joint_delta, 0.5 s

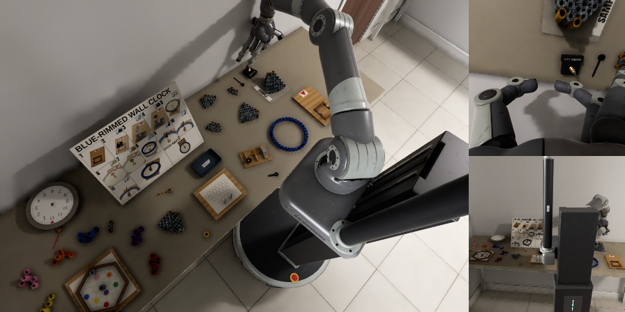R joints 44 70 23 49 -45 76 -136, 669 -423 97, 0 0 -100, 0 100 0, 29, tips 0 -28 158, 30 124 157, 0 24 160, -30 124 157. Torso joints 833. Base. Camera 139 482 1049, 23 -37 -90, -75 -66 8

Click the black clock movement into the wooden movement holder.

R496466501576512449571496t500503501i500501499m500500500r500501499 B500500500
